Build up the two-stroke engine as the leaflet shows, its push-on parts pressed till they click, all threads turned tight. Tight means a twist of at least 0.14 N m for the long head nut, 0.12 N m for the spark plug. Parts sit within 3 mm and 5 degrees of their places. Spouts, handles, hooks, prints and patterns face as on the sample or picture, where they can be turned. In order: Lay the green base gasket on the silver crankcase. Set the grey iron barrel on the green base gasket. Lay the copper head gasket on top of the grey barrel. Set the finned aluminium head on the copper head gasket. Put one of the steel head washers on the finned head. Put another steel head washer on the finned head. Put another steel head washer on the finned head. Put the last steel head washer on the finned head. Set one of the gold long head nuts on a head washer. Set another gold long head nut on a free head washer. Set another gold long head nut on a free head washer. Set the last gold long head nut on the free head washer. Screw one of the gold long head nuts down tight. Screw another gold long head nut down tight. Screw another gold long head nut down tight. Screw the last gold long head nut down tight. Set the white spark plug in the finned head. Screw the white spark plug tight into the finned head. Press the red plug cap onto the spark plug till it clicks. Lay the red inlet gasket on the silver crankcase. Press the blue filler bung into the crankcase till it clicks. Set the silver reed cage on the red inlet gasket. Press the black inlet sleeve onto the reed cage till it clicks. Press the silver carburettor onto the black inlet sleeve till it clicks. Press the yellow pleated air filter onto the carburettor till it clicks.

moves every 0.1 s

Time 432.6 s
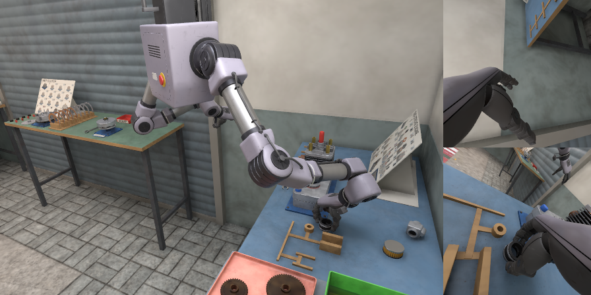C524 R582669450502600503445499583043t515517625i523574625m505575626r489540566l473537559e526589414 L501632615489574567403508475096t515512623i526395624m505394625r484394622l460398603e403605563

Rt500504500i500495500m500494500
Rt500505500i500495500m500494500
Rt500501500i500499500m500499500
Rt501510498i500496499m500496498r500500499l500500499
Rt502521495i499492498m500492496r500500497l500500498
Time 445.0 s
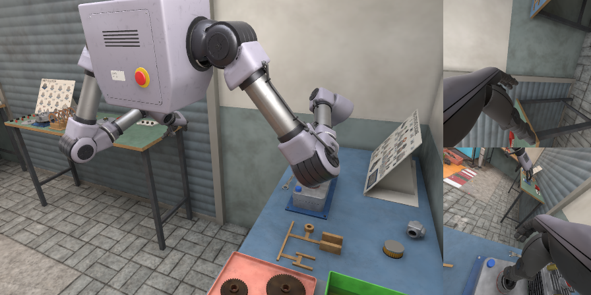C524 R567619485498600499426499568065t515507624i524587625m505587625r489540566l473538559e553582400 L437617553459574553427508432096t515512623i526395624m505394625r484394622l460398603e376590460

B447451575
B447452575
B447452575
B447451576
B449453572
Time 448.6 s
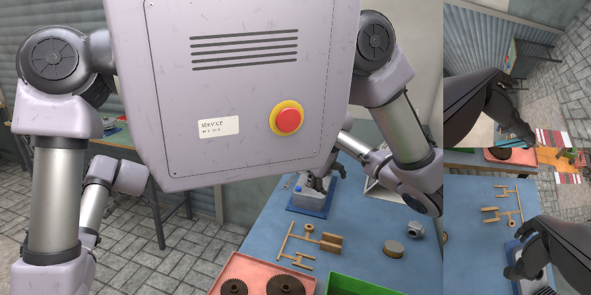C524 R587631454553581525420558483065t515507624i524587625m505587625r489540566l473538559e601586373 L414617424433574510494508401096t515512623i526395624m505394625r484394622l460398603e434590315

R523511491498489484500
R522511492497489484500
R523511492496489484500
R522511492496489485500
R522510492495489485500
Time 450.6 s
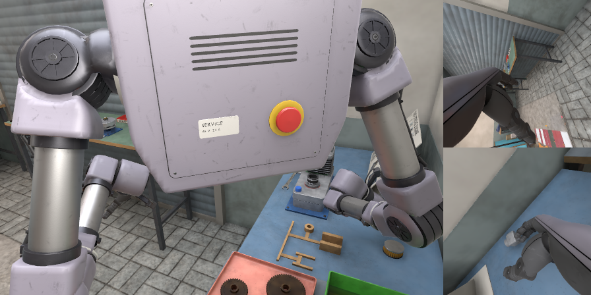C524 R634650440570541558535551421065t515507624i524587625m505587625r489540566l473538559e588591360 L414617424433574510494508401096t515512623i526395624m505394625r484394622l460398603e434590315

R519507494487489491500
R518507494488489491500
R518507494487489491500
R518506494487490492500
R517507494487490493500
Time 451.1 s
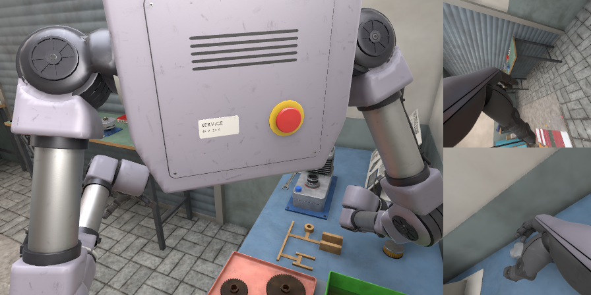C524 R644654437565545561558523422065t515507624i524587625m505587625r489540566l473538559e591590360 L414617424433574510494508401096t515512623i526395624m505394625r484394622l460398603e434590315

R515508495488491493500
R514510495489492493500
R512510497491493495500
R508512498493494497500
R505513498495496498500
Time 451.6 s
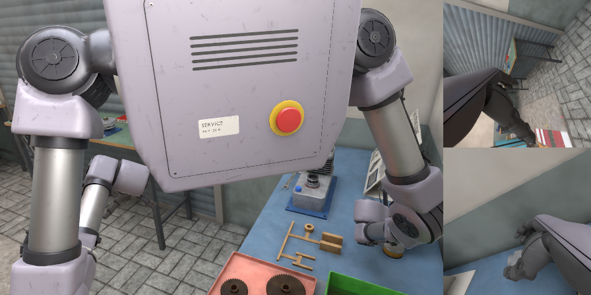C524 R651659435561549562571502429065t515507624i524587625m505587625r489540566l473538559e591590361 L414617424433574510494508401096t515512623i526395624m505394625r484394622l460398603e434590315

R502509498
hold
hold
hold
R500508501
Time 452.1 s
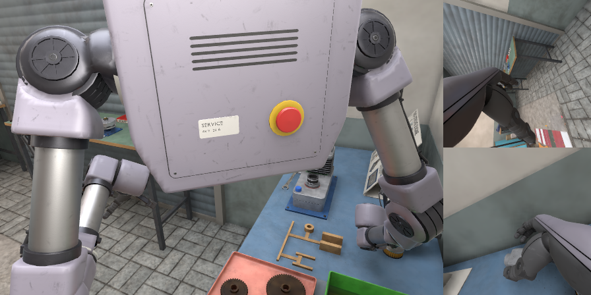C524 R651662435561550562571500430065t515507624i524587625m505587625r489540566l473538559e590591363 L414617424433574510494508401096t515512623i526395624m505394625r484394622l460398603e434590315

R500514501499501500500
R499515501
R500512501
R500507500
hold
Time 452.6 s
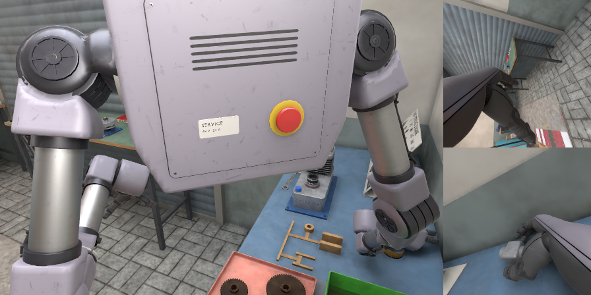C524 R651668435561551561571499429065t515507624i524587625m505587625r489540566l473538559e587593368 L414617424433574510494508401096t515512623i526395624m505394625r484394622l460398603e434590315

R500500499
hold
Rt500503500i500499500m500498500
Rt500506500i500495500m500495500
Rt500506500
Rt500505500i500495500m500495500
Rt500504500i500495500m500495500
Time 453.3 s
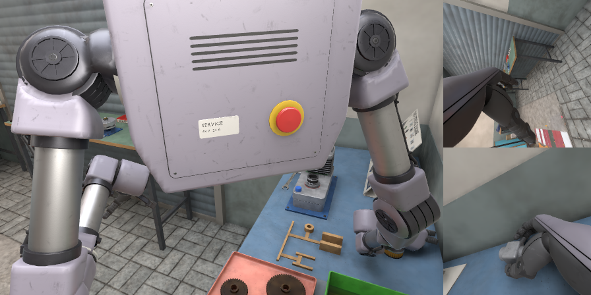C524 R651668435561551561571499429055t515513624i524582625m505582625r489540566l473538559e587593368 L414617424433574510494508401096t515512623i526395624m505394625r484394622l460398603e434590315

Rt500504500i500495500m500495500
Rt500504500i500495500m500495500
Rt500499500i500495500m500495500
Ri500499500m500495500
Rt501506499i500497499m500498499
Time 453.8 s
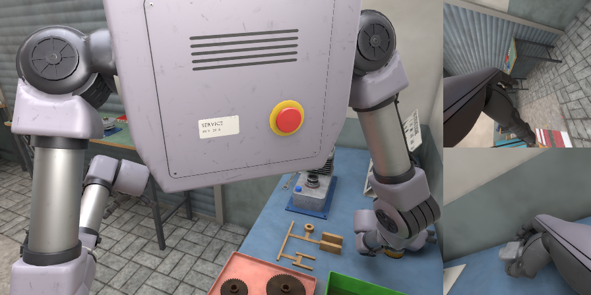C524 R651668435561551561571499429048t515513624i523576626m505575626r489540566l473538559e587593368 L414617424433574510494508401096t515512623i526395624m505394625r484394622l460398603e434590315

Rt502522497i499492499m500493498r500500498l500500498
Rt503534492i499485497m500488496r500500497
Rt503536490i499483496m500485495l500500497
Rt503536489i498480495m500482494r500500497
Rr500500497l500500498
Rl500500498
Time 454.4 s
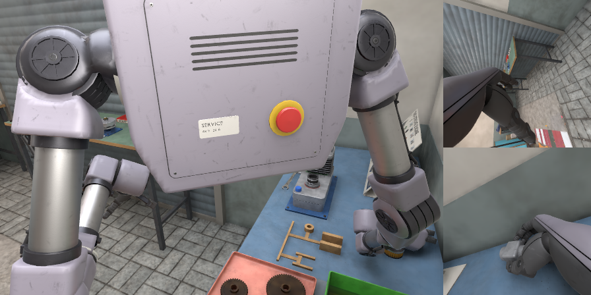C524 R651668435561551561571499429042t515518624i523576625m505575625r489540561l473538556e587593368 L414617424433574510494508401096t515512623i526395624m505394625r484394622l460398603e434590315

Rr500500497l500500498
R500499500
R500492500r500501497l500501498
R499485501501500500500
R495482503503503502500
R490482504505507505500r500501499l500501498
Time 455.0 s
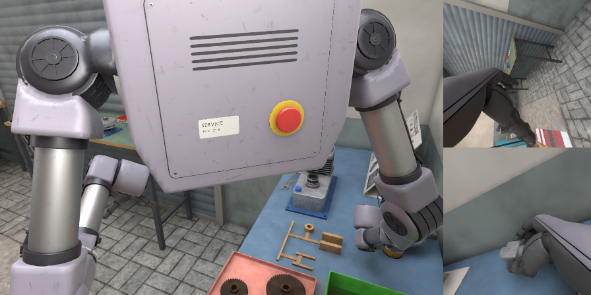C524 R650663435562551561569502428042t514518624i523576625m505575625r488541557l473539553e589591364 L414617424433574510494508401096t515512623i526395624m505394625r484394622l460398603e434590315

R485482506507510507500
R482481506508511507500
R480483507508512508500t505535489r500501499
R479484508508513510500
R479487508508512511500
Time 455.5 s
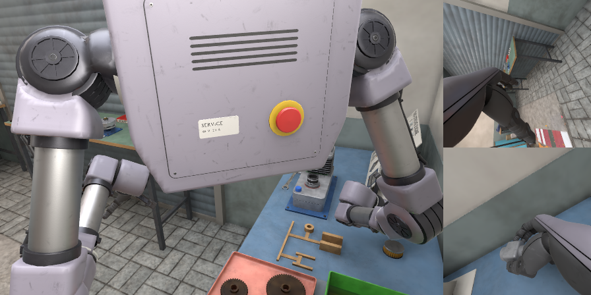C524 R640654438566553554551522417042t514518624i523576625m505575625r488542556l472540551e590591362 L414617424433574510494508401096t515512623i526395624m505394625r484394622l460398603e434590315

R479489508508512511500
R479490508508513511500
R479490509507512512500
R479490508507512513500
R478490508506511513500
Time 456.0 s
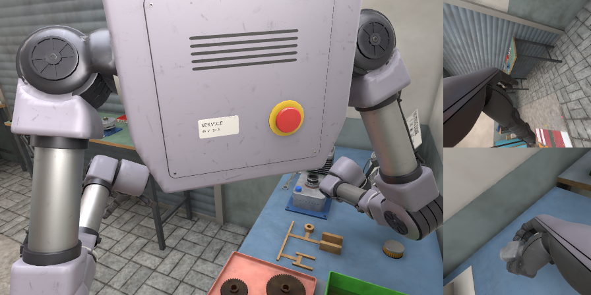C524 R628648441564560547524542413042t514518624i523576625m505575625r488543556l472540551e590591365 L414617424433574510494508401096t515512623i526395624m505394625r484394622l460398603e434590315

R478490508506511514500
R478490508505510514500
R479489508504510515500
R478489508504509515500
R478489509504508516500
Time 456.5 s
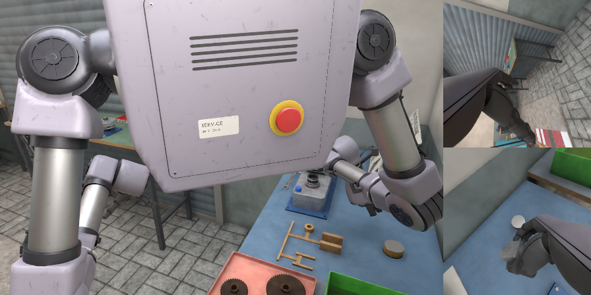C524 R616643445555573542494553415042t514518624i523576625m505575625r488543556l472540551e595589370 L414617424433574510494508401096t515512623i526395624m505394625r484394622l460398603e434590315

R477490508503508517500
R478489509503507517500
R478489509502506518500t506535489l500501500
R477489508501505519500
R477488509500504519500
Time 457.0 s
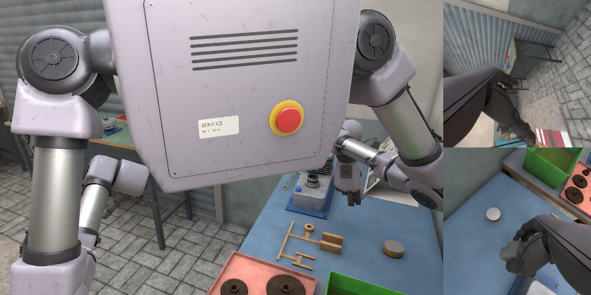C524 R602638449533586539467550420042t516518624i523576625m505575625r488543556l472540551e607581375 L414617424433574510494508401096t515512623i526395624m505394625r484394622l460398603e434590315

R477488509499504519500
R477489509499503519500
R478489509499501519500
R477489509499500519500
R477489510498499519500
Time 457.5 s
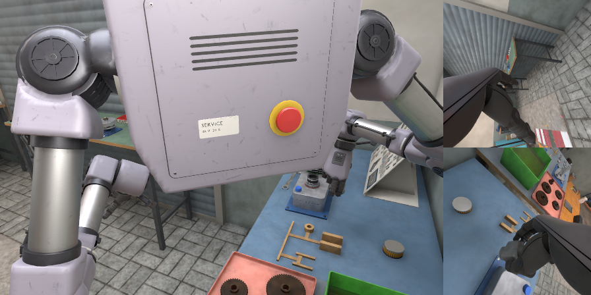C524 R588632453504593536450533420042t516518624i523576625m505574625r488543556l472541551e619570382 L414617424433574510494508401096t515512623i526395624m505394625r484394622l460398603e434590315

R476490510497497519500t502536489
R476490510497496519500
R477490510496496518500
R478490509496495516500
R480491508496494514500
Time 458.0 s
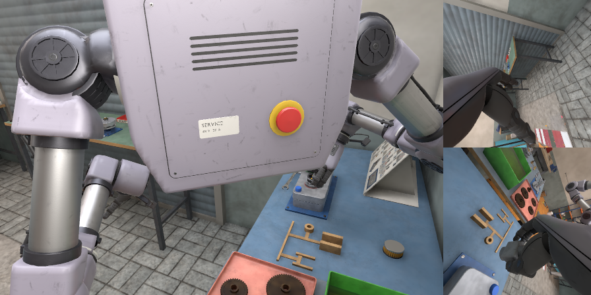C524 R574627458471591529449511414042t515518624i523576625m505574625r488543556l472541551e617571390 L414617424433574510494508401096t515512623i526395624m505394625r484394622l460398603e434590315

R482492507497494513500
R485494506497495511500
R491497504498497506500
hold
hold
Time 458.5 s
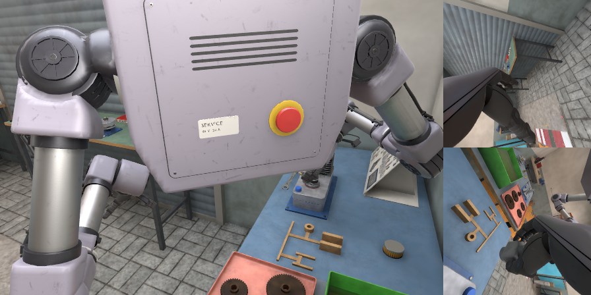C524 R566624460455587522455499411042t515518624i523576625m505574625r488543556l472541551e611575395 L414617424433574510494508401096t515512623i526395624m505394625r484394622l460398603e434590315

hold
B501500500
B507495500
B519486499
B531476499
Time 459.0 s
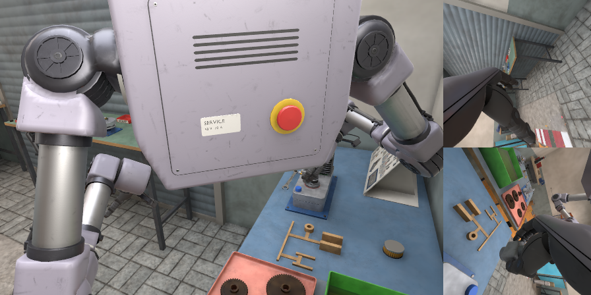C524 R568625463455587522455499411042t515518624i523576625m505574625r488543556l472541551e613575399 L415617427433574510494508401096t515512623i526395624m505394625r484394622l460398603e435590319

B540469499
B543467499
B540469499
B534474499
B523482500
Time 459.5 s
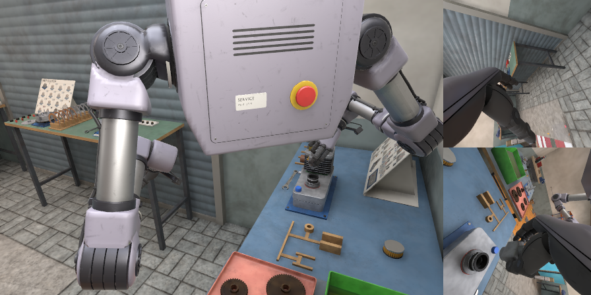C524 R581624488455587522455499411042t515518624i523576625m505574625r488543556l472541551e625575422 L428617453433574511494509401096t515512623i526395624m505394625r484394622l460398603e447590343

B511492500
hold
hold
hold
hold
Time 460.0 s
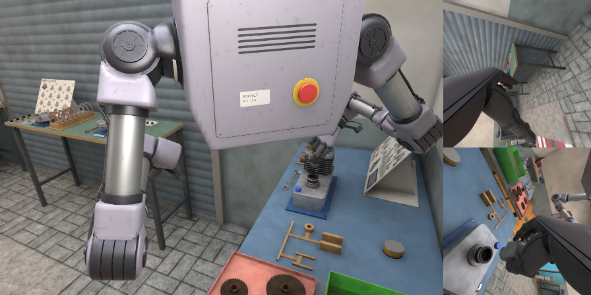C524 R582624490455587522455499411042t515518624i523576625m505574625r488543556l472541551e626575425 L429617455433574510494508401096t515512623i526395624m505394625r484394622l460398603e448590346

hold
hold
R500511501
R500522502
R498524501
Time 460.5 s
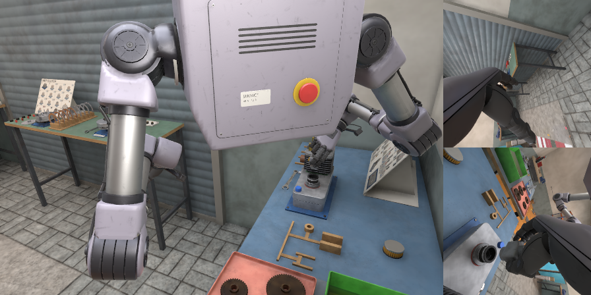C524 R582629491455587522455499411042t515518624i523576625m505574625r488543556l472541551e623578425 L429617456433574511494508401096t515512623i526395624m505394625r484394622l460398603e448590346

R499519501
R501510501
hold
R501500500
hold
hold
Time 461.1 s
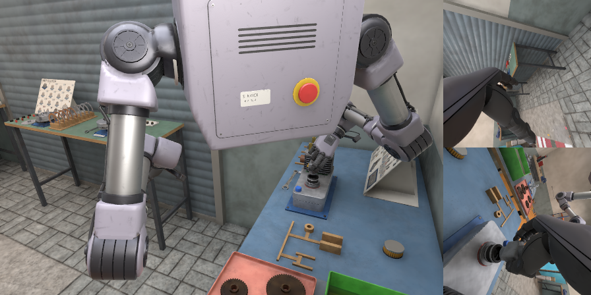C524 R582634491455587522455499411042t515518624i523576625m505574625r488543556l472541551e619581425 L429617456433574511494508401096t515512623i526395624m505394625r484394622l460398603e448590346

R500499500
Rt502536489m500483495
hold
R500501500500500499500
R500502501499499498500
R499503501499499497500
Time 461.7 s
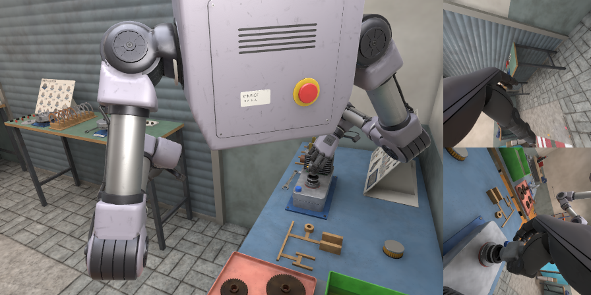C524 R582635491457588521455499411042t514518624i523576625m505575625r488543556l472541551e618582426 L429617456433574511494508401096t515512623i526395624m505394625r484394622l460398603e448590346

R499504501499499496500
R499504500499499497500
R500504500
R500505500
R500505500
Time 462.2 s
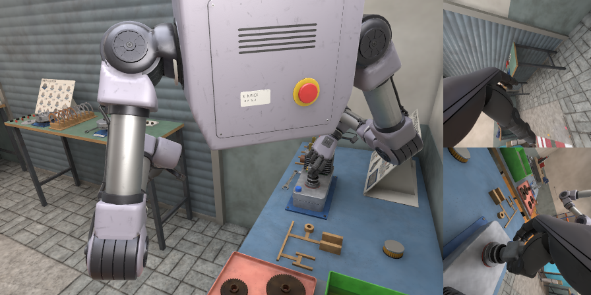C524 R582638491460589520456500410042t513518624i523576625m505575625r488543556l472541551e614584427 L429617456433574511494508401096t515512623i526395624m505394625r484394622l460398603e448590346

R500504500t505535489
R500504500
R500504500
R500504501
R500504501
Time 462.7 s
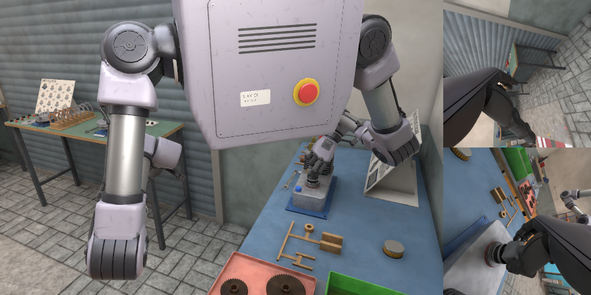C524 R581641491459589520456500410042t514518624i523576625m505575625r488543556l472541551e613585427 L429617456433574511494508401096t515512623i526395624m505394625r484394622l460398603e448590346

R500504500
R501504500
R501505500
R500499500
hold
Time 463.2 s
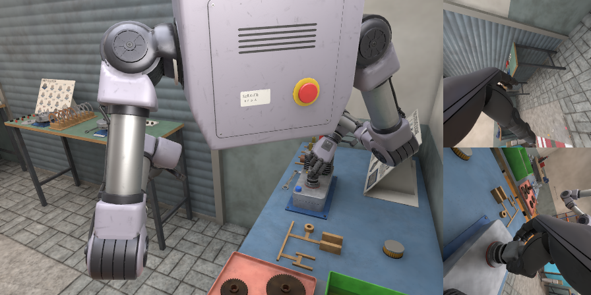C524 R582641491460589520456500410042t514518624i523576625m505575625r488543556l472541551e612585427 L429617456433574511494508401096t515512623i526395624m505394625r484394622l460398603e448590346

hold
R500500500
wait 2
Rt506544482i498476494m500478492
Rt507552475i498471491m500474489
Rm500473489
hold
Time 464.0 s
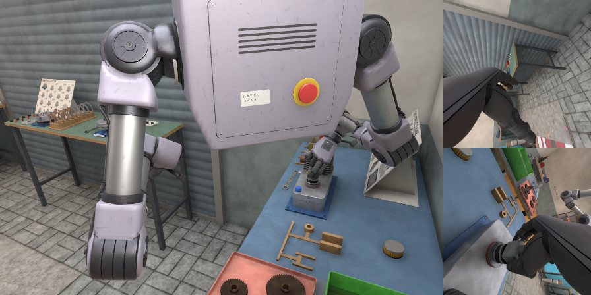C524 R582641491460589520456500410042t514519624i523576625m505575625r488543556l472541551e612585427 L429617456433574511494508401096t515512623i526395624m505394625r484394622l460398603e448590346

Ri498470491
Rt507551476i498471491
Rt507549477i498472492m500474490
Rt507547479i498473492m500475490
R500503500t507546481i498474493m500476491
R500505500t506545481m500477491
Ri498475493
Rt506544482
Rt507546481i498474493m500476491
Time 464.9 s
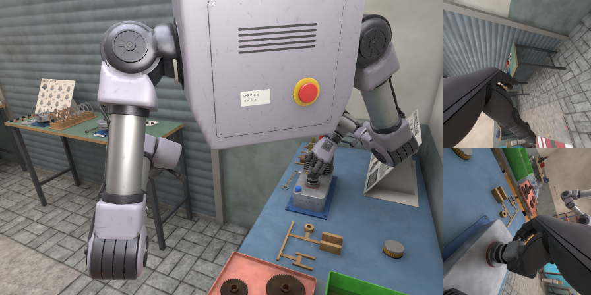C524 R582641491459589520456500410042t514519624i523576625m505575625r488543556l472541551e612585427 L429617456433574511494508401096t515512623i526395624m505394625r484394622l460398603e448590346

Rt507547480i498473493
R500505499
R500507499
R500508499
hold
R499507499500500499500
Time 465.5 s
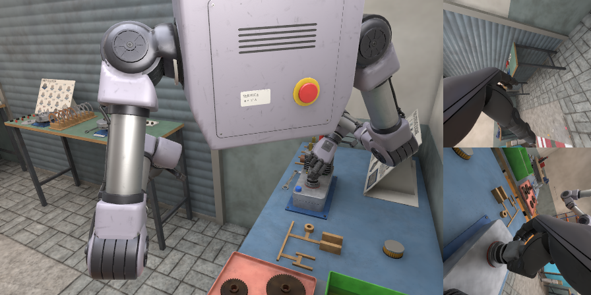C524 R582642491459589520456500410042t513519624i523576625m505575625r488543556l472541551e612585427 L429617456433574511494508401096t515512623i526395624m505394625r484394622l460398603e448590346

hold
hold
R500502499t504532490i499482496m500483495
R500498499t501508499i500496500m500496499
Rt500499500i500501500m500501500
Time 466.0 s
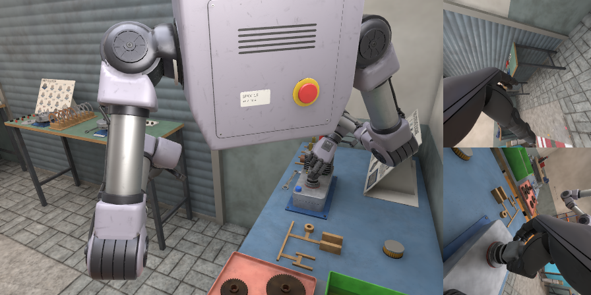C524 R582641491460589520456500410043t514518624i523576625m505575625r488543556l472541551e612585427 L429617456433574511494508401096t515512623i526395624m505394625r484394622l460398603e448591346

R500499500
Ri500501500m500501500
Rt500501500i500501500
Rt500498500i500504500m500503500
Rt501494500i501508500m500508500r500499504l500498503
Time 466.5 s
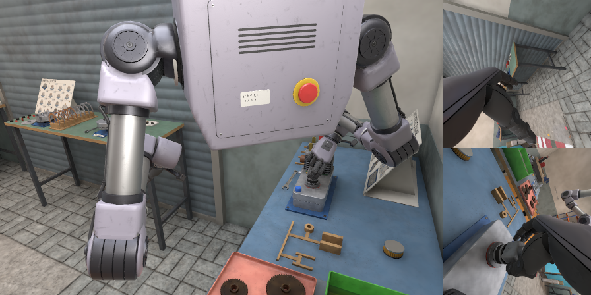C524 R582641491460589520456500410050t514515624i523580625m505579626r488543556l472541551e612585427 L429617456433574511494508401096t515512623i526395624m505394625r484394622l460398603e448590346

Rt501491500i501509500m500509500r500498506l501498505
Rt501495500i500505500m500505500r500498508l501498506
R500499500t501499500i500501500l500499505
R500492500t500498500i500503500m500503500r500500504
R500484500t500495500i500505500m500505500r500500502l500500502
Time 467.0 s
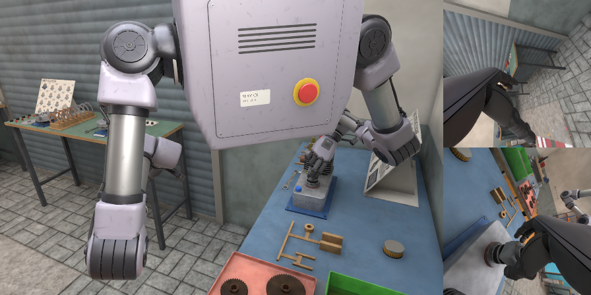C524 R582639491460589520456500410065t515508624i524588626m505587626r489540565l473538558e613585427 L429617456433574511494508401096t515512623i526395624m505394625r484394622l460398603e448590346

R501476500i500504500m500504500
R501471500i500501500
R500468500i500499500
R499467500
R500469500
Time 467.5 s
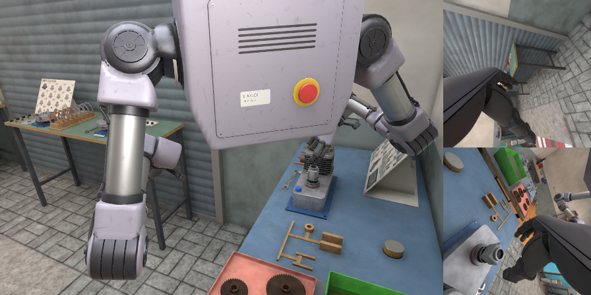C524 R582622491460590520456501410071t515504624i524590625m505590626r489540566l473538559e623578427 L429617456433574511494508401096t515512623i526395624m505394625r484394622l460398603e448590346

R500473500
R500482500
hold
hold
hold
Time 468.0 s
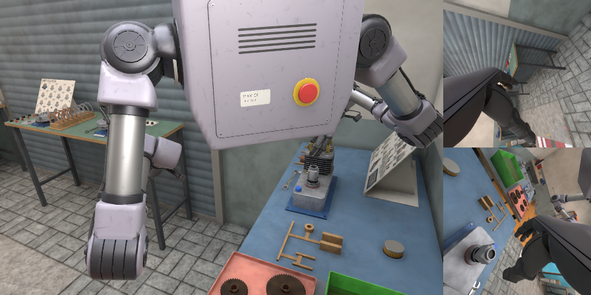C524 R582616491460589520456500410071t515504624i524590625m505590626r489540566l473538559e628573428 L429617456433574511494508401096t515512623i526395624m505394625r484394622l460398603e448590346

hold
B499507492
B496520475
B494535458
R497501498 B493544447
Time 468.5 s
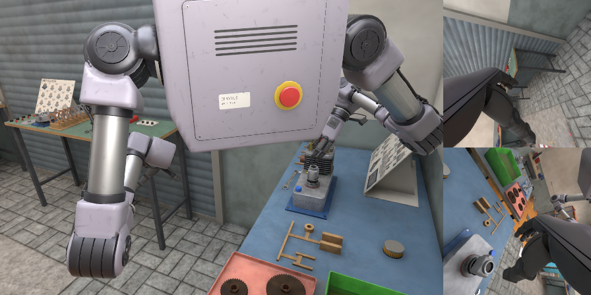C524 R581616481462589523448500414071t515504624i524590626m505590626r489540566l473538559e623573417 L426617459434574516485508401096t515512623i526395624m505394625r484394622l460398603e439591348

B493546445
B494539454
B496525470
B499509489
hold
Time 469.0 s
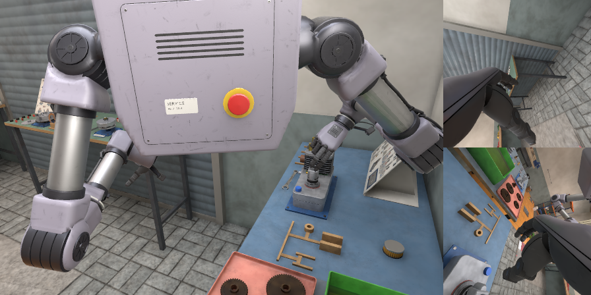C524 R578616468465589528439500421071t515504624i524590626m505590626r489540566l473538559e610573396 L421617465437574524473508404096t515512623i526395624m505394625r484394622l460398603e417590353

hold
hold
hold
hold
R508508491498501498500
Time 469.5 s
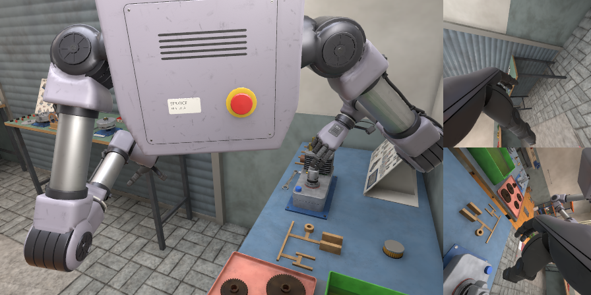C524 R579616468465590527439500421071t515504624i524590626m505590626r489540566l473538559e610573397 L422617465437574524473508404096t515512623i526395624m505394625r484394622l460398603e418590353

R516516482497502497500
R522521475496502496500
R526524472495502494500
R527525471494503494500
R528527470494503494500
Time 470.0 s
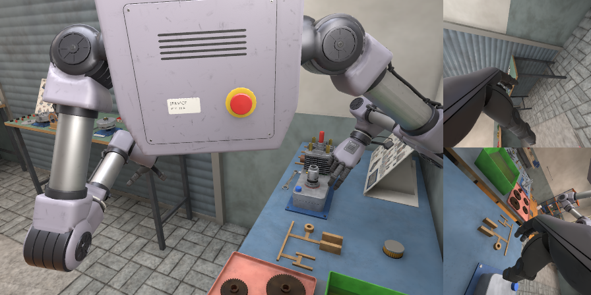C524 R592629454475595520435499424071t515504624i524590626m505590626r489540566l473538559e616567388 L422617465437574524473508404096t515512623i526395624m505394625r484394622l460398603e418590353

R528527469494503494500
R528527469494503494500
R528527469494503493500
R527527470494503493500
R528527470494503494500
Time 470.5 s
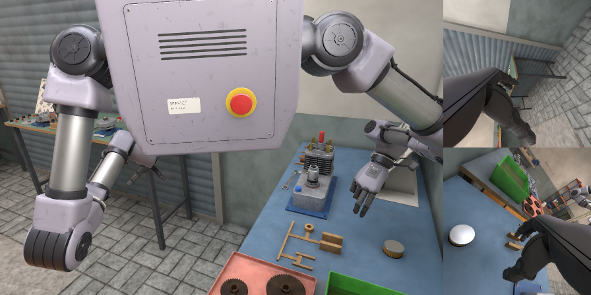C524 R608644437487599511431499428071t515504624i524590626m505590626r489540566l473538559e617564380 L422617465437574524473508404096t515512623i526395624m505394625r484394622l460398603e418590353

R527527471494503494500
R526526471495503494500
R524523474495502494500
R521521477495502495500
R517519481496502496500
